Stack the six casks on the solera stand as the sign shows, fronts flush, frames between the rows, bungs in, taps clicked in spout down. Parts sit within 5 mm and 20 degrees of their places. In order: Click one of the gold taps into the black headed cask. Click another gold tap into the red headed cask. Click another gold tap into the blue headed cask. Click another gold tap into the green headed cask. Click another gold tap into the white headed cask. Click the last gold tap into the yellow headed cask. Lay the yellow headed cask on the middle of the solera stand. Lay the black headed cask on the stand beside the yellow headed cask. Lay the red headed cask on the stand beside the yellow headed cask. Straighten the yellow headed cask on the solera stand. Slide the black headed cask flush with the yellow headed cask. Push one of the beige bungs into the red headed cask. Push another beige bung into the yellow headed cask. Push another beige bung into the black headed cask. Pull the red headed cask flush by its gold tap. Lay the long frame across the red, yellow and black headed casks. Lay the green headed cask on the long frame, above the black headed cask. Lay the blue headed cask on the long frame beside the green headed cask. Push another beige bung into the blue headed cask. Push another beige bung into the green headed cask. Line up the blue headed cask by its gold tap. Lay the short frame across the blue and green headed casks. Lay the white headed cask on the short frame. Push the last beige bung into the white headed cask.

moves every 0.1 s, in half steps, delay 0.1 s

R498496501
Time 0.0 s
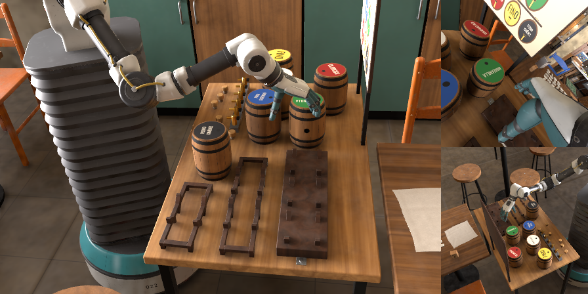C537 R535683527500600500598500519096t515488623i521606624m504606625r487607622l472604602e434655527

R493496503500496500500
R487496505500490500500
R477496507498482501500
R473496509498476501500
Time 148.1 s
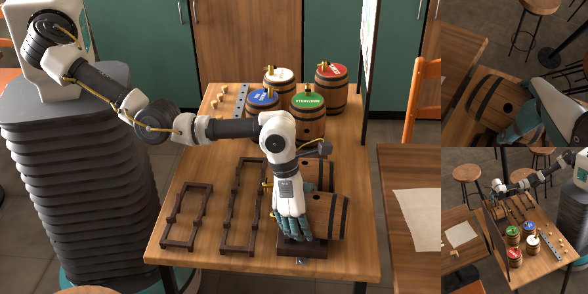C537 R536706453540585534477545414096t517485622i522606624m504605625r487604621l472604603e448659494

R497500503l501495503
R497496503
R492492501500498500500t497559497l500497502
R484492502500494500500
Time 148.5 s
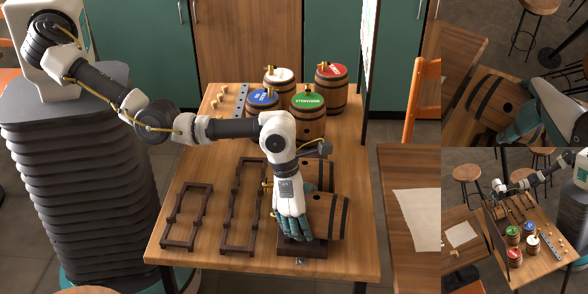C537 R536706453540585534477545414096t519486622i521607624m504605625r487604621l472602603e448660494

R477490501499490498500t496559497l501496502
R470492502499488498500
R468492502499486498500t493558497m501476500
R468496502502486499500
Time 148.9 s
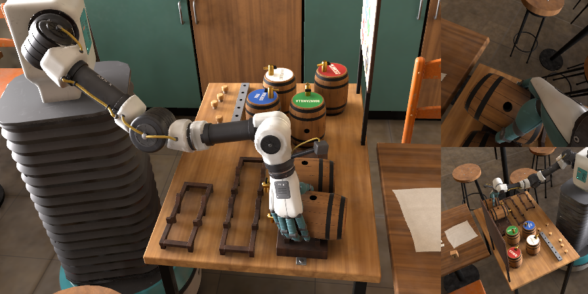C537 R533706453539585536482545413096t520486622i521606624m504605625r487604621l472601604e444664492

R475496502500488500500t491558497r501486502l502496502
Rt490557497
hold
Rt490558497l501497501
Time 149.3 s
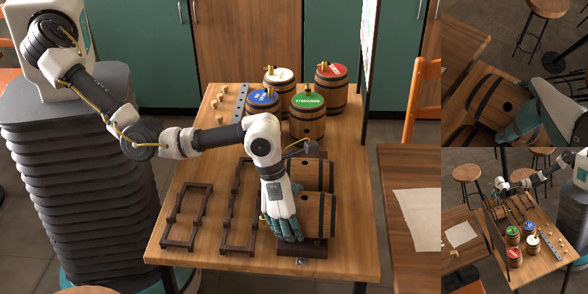C537 R529706453537585539488545412096t520485622i521606624m504604625r487604621l473601604e439667489

R496496502500500500500
Rt489558497r502486502
R494496502499496503500
R493496503496494506500i500464505l502495502
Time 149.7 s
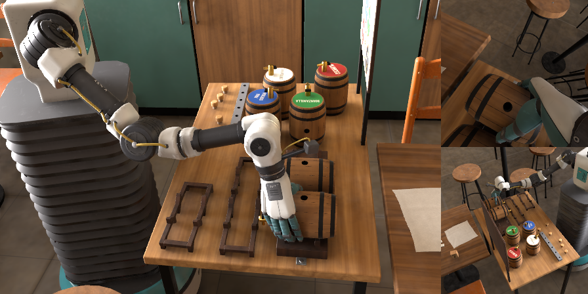C537 R528706453536585539489545412096t518486622i521606624m504604625r487604621l472601604e439667488

R493498503
R494502502t489557497
hold
hold
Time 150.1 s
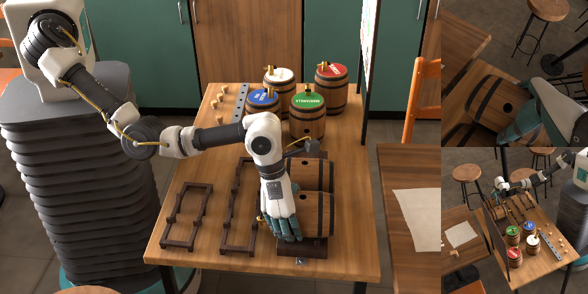C537 R528706453533586538489544411096t517484622i522605624m504604626r488603622l473601604e439667489

hold
Rt491544502i500475505m500483501r501490502l501497502
Rt497515503i500492502m500494500r500497501l500499501
Rt500498500i500501500m500501500r500501500l500501500
Rt501497499i500502498m500503499r500503500l500502499
